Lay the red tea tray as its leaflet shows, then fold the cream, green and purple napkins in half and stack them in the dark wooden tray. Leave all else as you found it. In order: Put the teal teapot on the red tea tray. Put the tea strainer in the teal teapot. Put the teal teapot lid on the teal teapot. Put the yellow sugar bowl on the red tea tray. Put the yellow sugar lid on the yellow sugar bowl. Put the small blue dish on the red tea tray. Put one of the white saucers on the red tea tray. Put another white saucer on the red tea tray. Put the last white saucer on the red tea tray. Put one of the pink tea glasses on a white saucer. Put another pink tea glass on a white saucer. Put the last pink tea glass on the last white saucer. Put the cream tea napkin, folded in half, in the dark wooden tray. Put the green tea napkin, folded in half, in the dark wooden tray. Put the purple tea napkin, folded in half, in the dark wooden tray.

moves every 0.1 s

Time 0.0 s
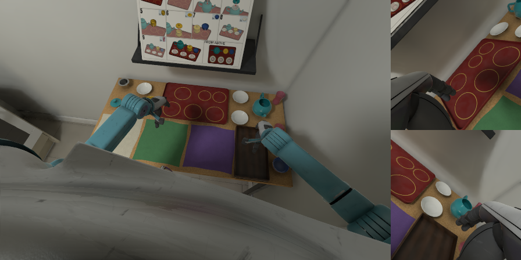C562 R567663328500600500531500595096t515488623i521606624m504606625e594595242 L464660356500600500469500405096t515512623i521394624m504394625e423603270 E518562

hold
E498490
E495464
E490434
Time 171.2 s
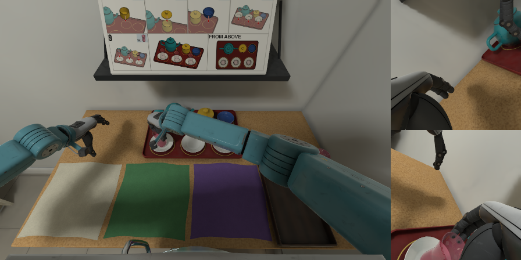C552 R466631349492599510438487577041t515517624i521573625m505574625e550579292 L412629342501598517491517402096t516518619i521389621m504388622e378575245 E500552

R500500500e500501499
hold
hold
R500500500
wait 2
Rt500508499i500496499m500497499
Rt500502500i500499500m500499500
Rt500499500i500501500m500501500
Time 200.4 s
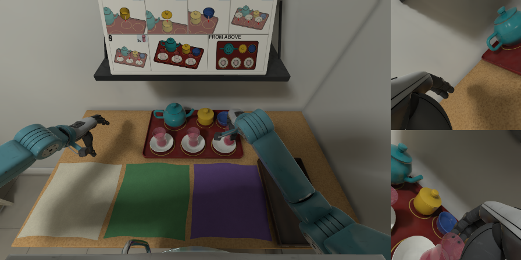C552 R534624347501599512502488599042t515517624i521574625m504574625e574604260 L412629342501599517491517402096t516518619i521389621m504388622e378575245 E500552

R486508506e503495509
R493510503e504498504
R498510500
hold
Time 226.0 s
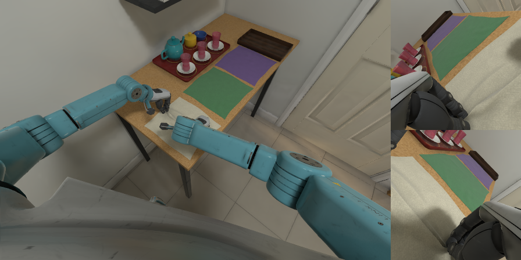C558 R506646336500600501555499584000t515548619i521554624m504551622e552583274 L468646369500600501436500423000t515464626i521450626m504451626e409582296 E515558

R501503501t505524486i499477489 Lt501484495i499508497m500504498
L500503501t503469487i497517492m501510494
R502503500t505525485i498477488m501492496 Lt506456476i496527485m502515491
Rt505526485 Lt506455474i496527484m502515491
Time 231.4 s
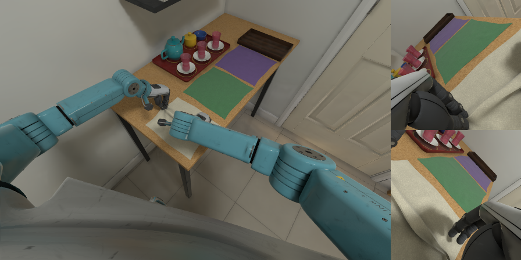C558 R505641336500600500555500583042t513518622i523575627m504575626e553580276 L468640369500600500437500423000t515461625i522451625m504455624e407580296 E515558

Rt501501501
Rt501501501
hold
Rt501501501i499499499
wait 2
R500503500
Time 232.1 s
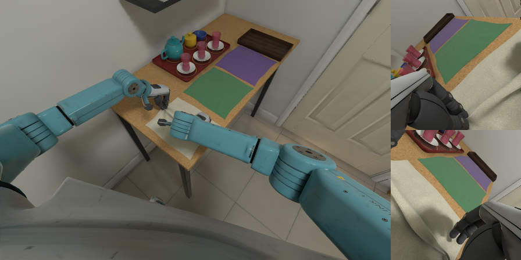C558 R505641336500600500555500583040t515519624i521574625m504575626e553580276 L468640369500600500437500423000t515461625i522451625m504455624e407580296 E515558

R500505500
R500506500499500500500
R500506500
R500506500
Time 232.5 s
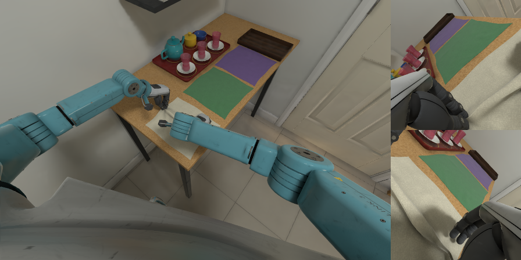C558 R505644336500600499555501583040t515519624i521574625m504575626e552581276 L468640369500600500437500423000t515461625i522451625m504455624e407580296 E515558

R500505500500500501500
hold
R500501500
hold
hold
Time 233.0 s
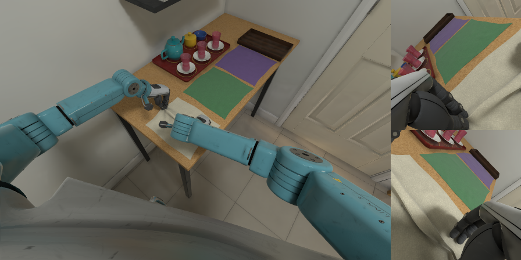C558 R505645336499600499555501583040t515519624i521574625m504575626e551581275 L468640369500600500437500423000t515461625i522451625m504455624e407580296 E515558

hold
R500501500
R500502500
R500502500
R500502500
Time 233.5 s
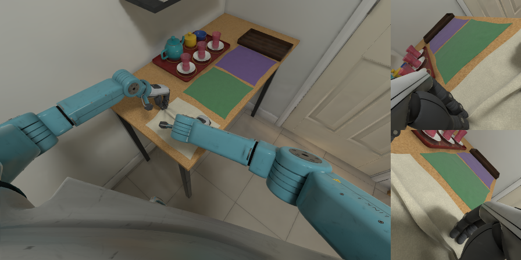C558 R505646336499600499555501583040t515519624i521574625m504575626e551581275 L468640369500600500437500423000t515461625i522451625m504455624e407580296 E515558

R500503500
R500503500
L500500500
R500503499i500501500m501500500
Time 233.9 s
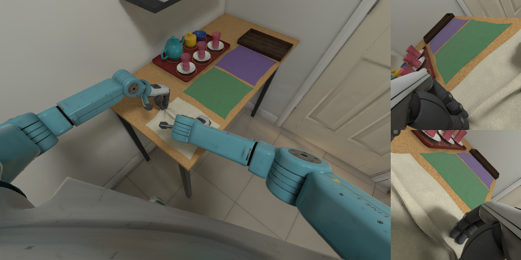C558 R505646336500600500555501583039t515519624i521573625m504574625e551581275 L468640369500600500437500423000t515461625i522451625m504455624e407580296 E515558

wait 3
Rt500501500i500499500m500499500
Rt500504500i500496500m500495500
R500502500
Rt500504500i500496500
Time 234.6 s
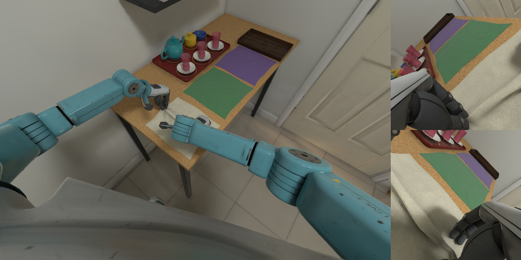C558 R505646336500600500555500583035t515522624i521572625m504572625e551581275 L468640369500600500437500423000t515461625i522451625m504455624e407580296 E515558

R499502499t500504500i500495500m500495500
Rm500495500
Rt500504500i500494500m500495500
Rt500504500i500499499m500495500
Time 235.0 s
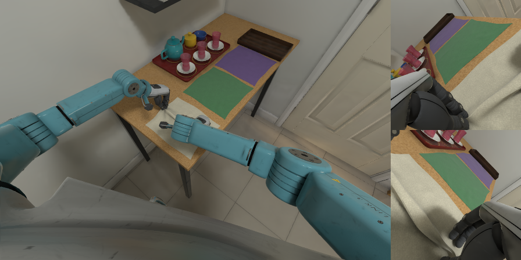C558 R505646336500600500556500583027t515526624i521571626m504566625e551581275 L468640369500600500437500423000t515461625i522451625m504455624e407580296 E515558

Rm500495500
Rt500504500m500495500
Rt500504500i500501500m500495500
Rm500499500
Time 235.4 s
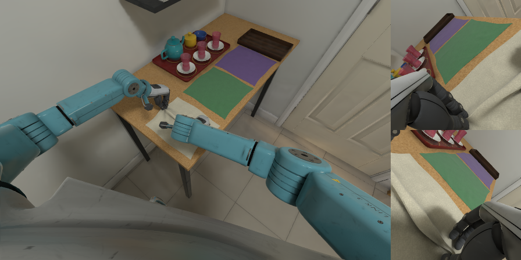C558 R505646336500600500555500583021t515531624i521571625m504563626e551581275 L468640369500600500437500423000t515461625i522451625m504455624e407580296 E515558

Rt500504500
Rt500504500
hold
Rt500504500
Rt500505500
hold
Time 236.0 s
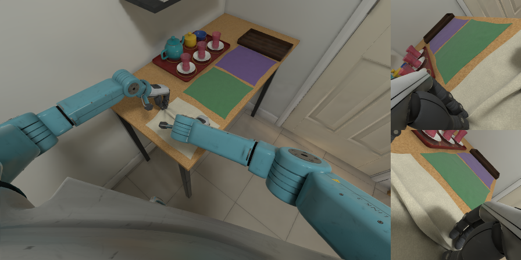C558 R505646336499600499555501583018t515534625i521572625m504564626e551581275 L468640369500600500437500423000t515461625i522451625m504455624e407580296 E515558

Rt500506499
Rt500506499
Rt500503499
Rt501507498i500496500m500497499
R501502500t501512496i500493499m500495499
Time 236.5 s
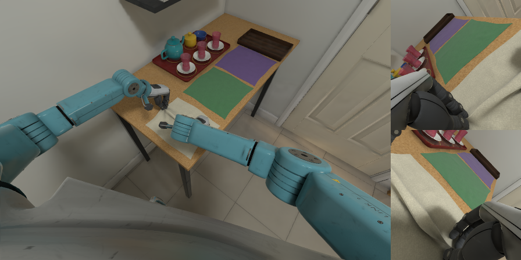C558 R505646336499600499555501583011t515540624i521571625m504562625e551581275 L468640369500600500437500423000t515461625i522451625m504455624e407580296 E515558

Rt502513495i499492498m500495498
R500502499
R500502499i500495499m500498499
R500502500t500503499i500498500
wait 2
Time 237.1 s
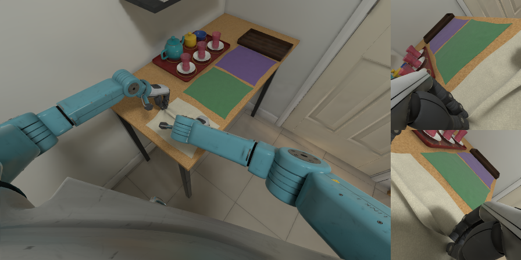C558 R505647336500600500555501583000t516548621i521564624m504559624e551582275 L468640369500600500437500423000t515461625i522451625m504455624e407580296 E515558

hold
hold
hold
R500503500
hold
R500502500
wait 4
R500499500
hold
R500497500i500498500
R500495500t500503499m500497500
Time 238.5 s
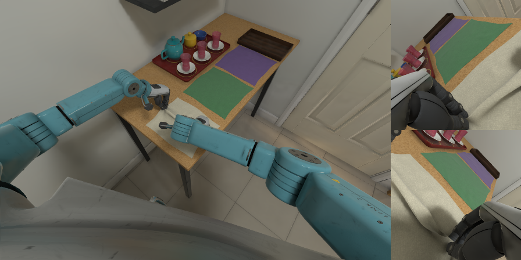C558 R505646336499600499555501583000t516548621i521564624m504559624e551582275 L468640369500600500436500423000t515461625i522451625m504455624e407580296 E515558

R500493500
R500493500t500504499m500497499
R500493500500500499500
R500493499t500505498i500498499
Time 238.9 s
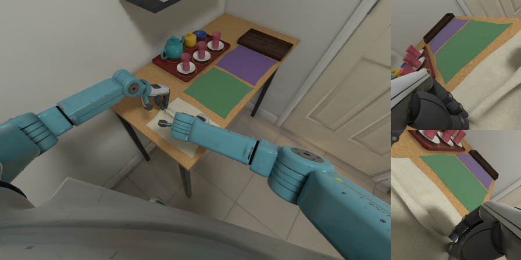C558 R505643336500600499555501583000t516548621i521563624m504558625e552581275 L468640369500600500437500423000t515461625i522451625m504455624e407580296 E515558

R500493499i500497499m500497499
R500494500
R500497500
hold
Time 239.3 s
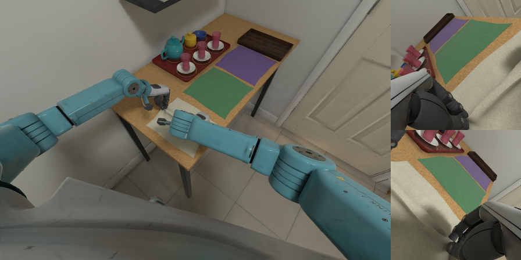C558 R505641336500600499555500583000t517549621i521563624m504558625e552580276 L468640369500600500437500423000t515461625i522451625m504455624e407580296 E515558

hold
R500496500501500500500 L500496500
R500491500 L500491500501500499500
R500488500502500499500 L500488500502500499500
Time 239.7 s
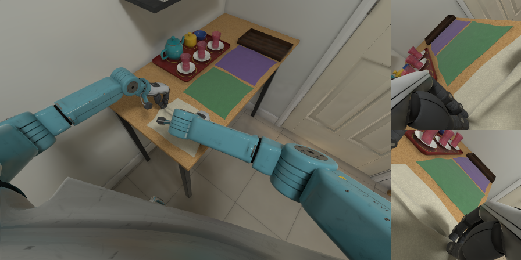C558 R505638336500600501555499583000t517549621i521563624m504558625e553580276 L468638369501600501437501423000t515461625i522451625m504455624e406580296 E515558

R500487499 L499488499
R500487499502499499500 L499487499501500499500
R500486500 L500486500502500498500
R500486500501500499500 L500486500
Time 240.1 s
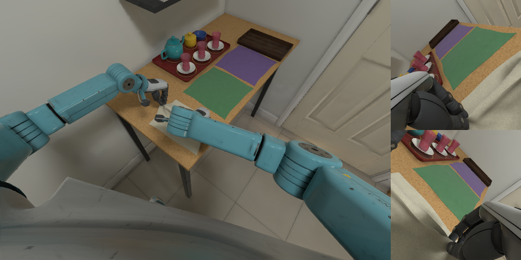C558 R505632335502600503555497584000t517549621i521563624m504558625e555579277 L468632369503600503437504423000t515461625i522451625m504455624e404578295 E515558

R500486500502500498500 L500485500501500499500
R500486500e502494505 L500485500501500499500
R499485499502500499500e503493505 L500486499502500499500
R500485499502500499500e502494504 L500486500502499499500
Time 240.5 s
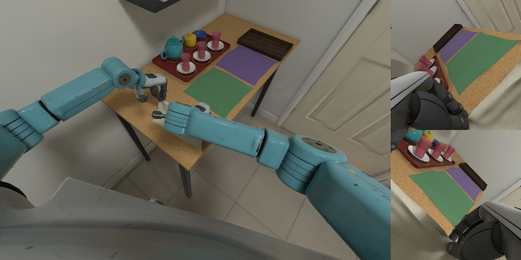C558 R505627335503600506554493584000t517549621i521563624m504558625e556577279 L468626369504600505437507423000t515461625i522450625m504455624e401576295 E515558

R500486499e503491506 L499486500501499498500
R500486500501499499500e503489507 L499486500501500498500
R500487500e502490506 L500488499501500499500
R499488499501500499500e501492505 L500488499501500499500
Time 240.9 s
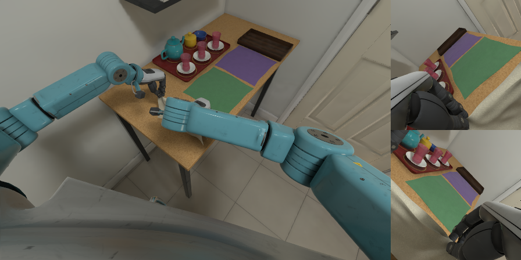C558 R505620335505600508554491584000t517549621i521563624m504558625e557573281 L468620368506600507438510423000t515461625i522450625m504455624e400575295 E515558

R500489499502500499500 L499489500501500499500
R500490500 L500490500501500499500
R500491500501500499500 L500491500
R500492500 L500493500501500500500
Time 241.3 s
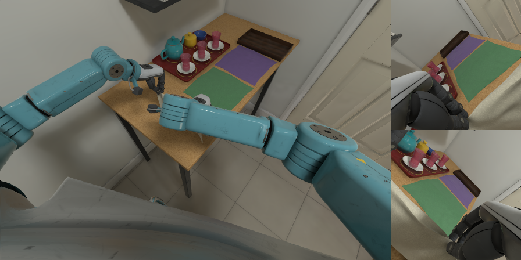C558 R505616335506599510554488584000t517549621i521563624m504558625e557571282 L468616368507599509438511423000t515461625i522450625m504455624e398573295 E515558

R499494500 L500494500
R500497500
R500499500 L500499500
hold
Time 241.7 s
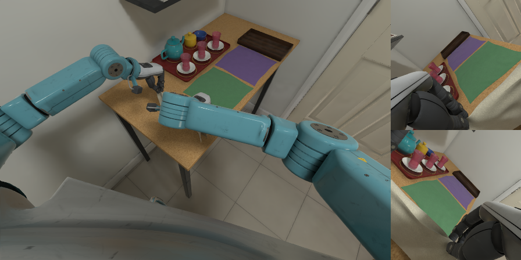C558 R505614335506599510553488584000t517549621i521563624m504558625e557571283 L468614368507599509438512423000t515461625i522450625m504455624e398573295 E515558

R500500500501500500500
hold
hold
R500500500
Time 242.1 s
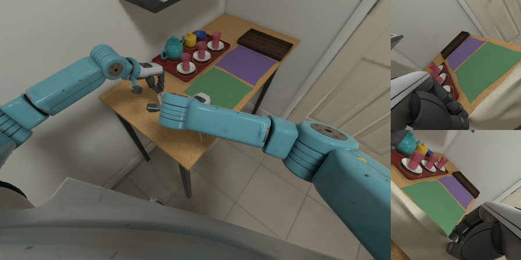C558 R505614335506599511553487584000t517549621i521563624m504558625e557571283 L468614368507599509438512423000t515461625i522450625m504455624e398573295 E515558

hold
hold
hold
Le506512495
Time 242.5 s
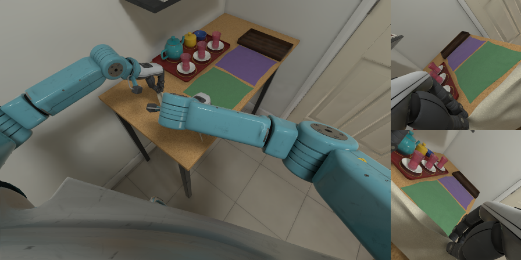C558 R505614335506599511553487584000t517549621i521563624m504558625e557571283 L468614368507599509438512423000t515461625i522450625m504455624e398573295 E515558

Le513523491
L500500500e517526490
Le519526490
L500500500501500500500e522526490
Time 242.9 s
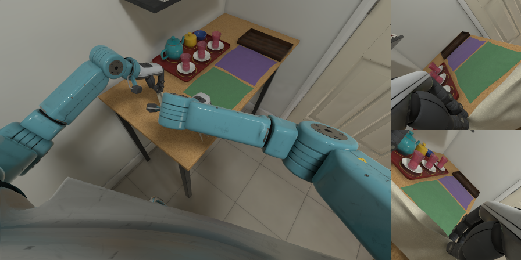C558 R505614335506599511553487584000t517549621i521563624m504558625e557571283 L468614368508599509438512423000t515461625i522450625m504455624e405583291 E515558

Le525525490
Le528522491
Le526518493
hold
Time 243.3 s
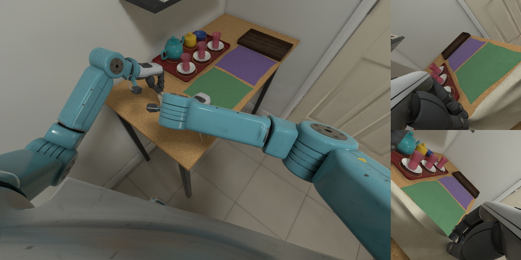C558 R505615335506599511553487584000t517549621i521563624m504558625e557571283 L468614369508599510437513423000t515461625i522451625m504456624e416593287 E515558

hold
hold
hold
hold
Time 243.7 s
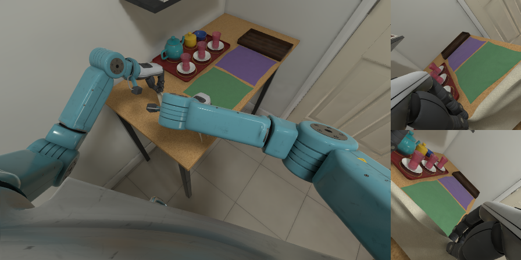C558 R505615335506599511553487584000t517549621i521563624m504558625e557571283 L468614368507599510438512423000t514461625i522451625m504456624e416593287 E515558

hold
B505496500
B514490500
B524484500
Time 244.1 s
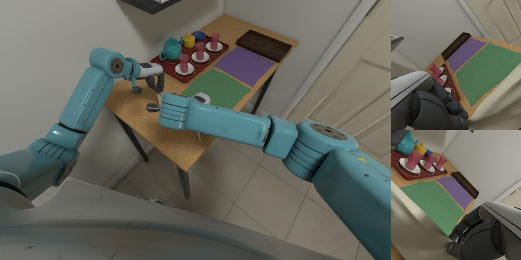C558 R505614335506599511553487584000t517549621i521563624m504558625e557571282 L468614369508599510438513423000t514461625i522451625m504456624e416593286 E515558

L502501502499500500500 B533478500
B541473500
B546469500
B549466500
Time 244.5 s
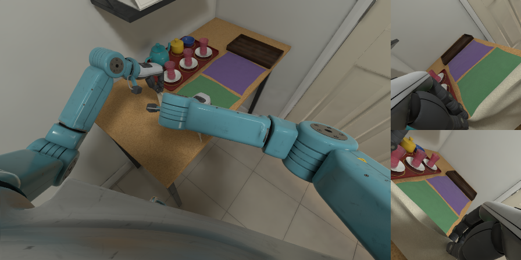C558 R505615335506599511553487584000t517549621i521563624m504558625e555571281 L468614369508599510438512423000t514461625i522451625m504456624e414593285 E515558

B551465500
B551465500
B549467500
B545469500
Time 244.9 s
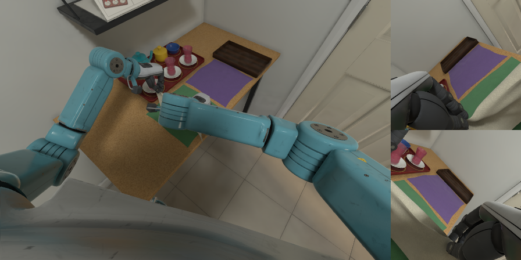C558 R505615335506599511553487584000t517549621i521563624m504558625e557571283 L468614368508599509438512423000t514461625i522451625m504456624e416593287 E515558

B540473500
B532478500
B523484500
B514491500
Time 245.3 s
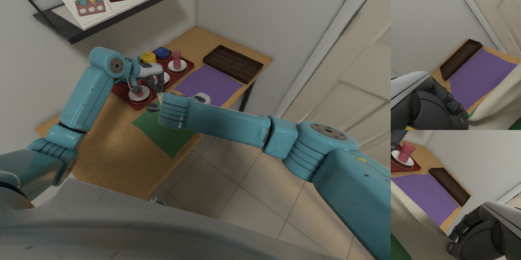C558 R505615335506599511553488584000t517549621i521563624m504558625e556571282 L468614368507599509438512423000t514461625i522451625m504455624e415593286 E515558

B506497500
B506498500
B514496500
B524493500
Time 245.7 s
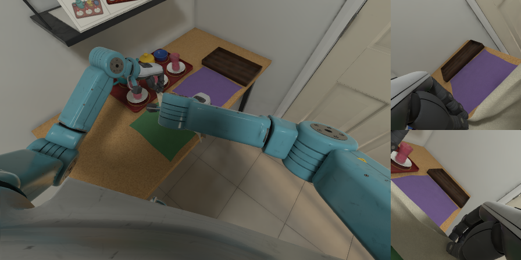C558 R505614335506599511553487584000t517549621i521563624m504558625e557571282 L468614369508599510438513423000t514461625i522451625m504456624e416593286 E515558

B534491500
B543489500
B549487500
B554485500
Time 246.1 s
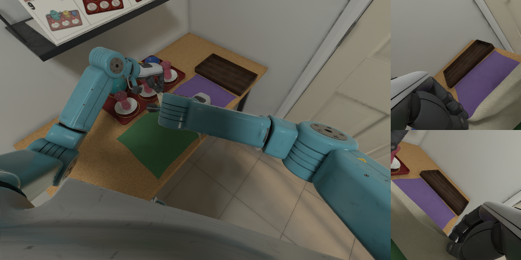C558 R505615335506599511553487584000t517549621i521563624m504558625e556571280 L468614369508599510438512423000t514461625i522451625m504455624e415593284 E515558

B559483500
B562483500
B563483500
B563483500
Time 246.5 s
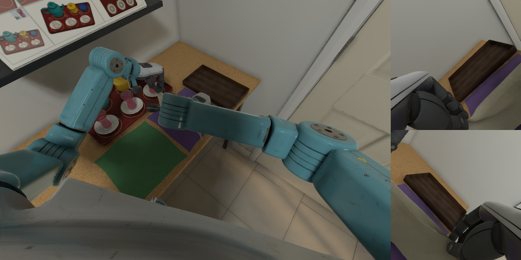C558 R505615335506599511553487584000t517549621i521563624m504558625e555571279 L468614368508599510438512423000t514461625i522451625m504455624e414593283 E515558

B562483500
B559484500
B554485500
B548487499
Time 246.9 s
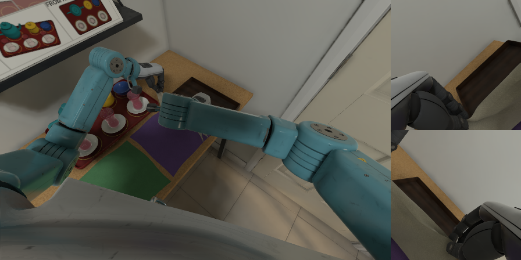C558 R505615335506599511553488584000t517549621i521563624m504558625e556571280 L468615368508599509438512423000t514461625i522451625m504455624e415593284 E515558

B542489499
B534491500
B525493500
B516495500
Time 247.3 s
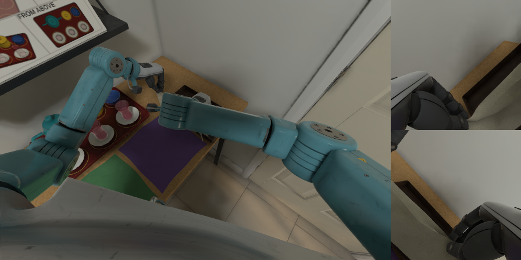C558 R505615335506599511553488584000t517549621i521563624m504558625e557571282 L468615368508599509438512423000t514461625i522451625m504455624e416593286 E515558

hold
hold
hold
hold
